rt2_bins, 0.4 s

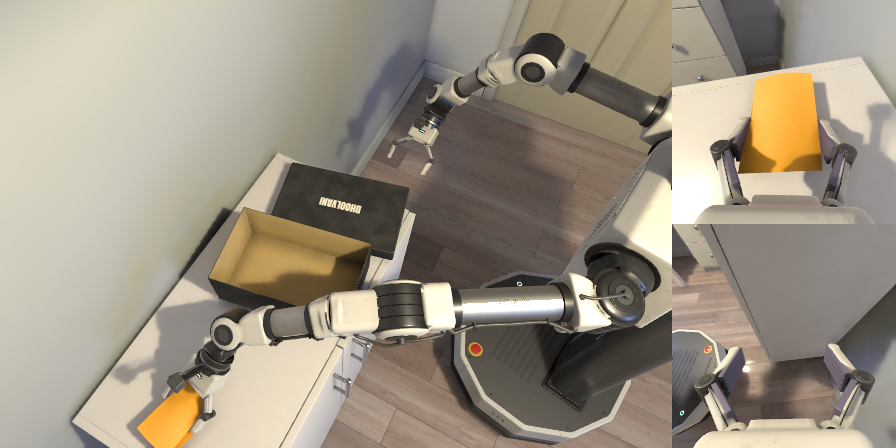R 633 5 724, -7 82 -57, 100 10 1, 96. L 589 867 838, 6 77 -64, 100 -7 0, 79. Camera 243 804 1860, 32 -39 -86, -77 -63 0

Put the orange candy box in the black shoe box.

0 128 128 128 128 128 128 0 128 125 142 128 128 128 46
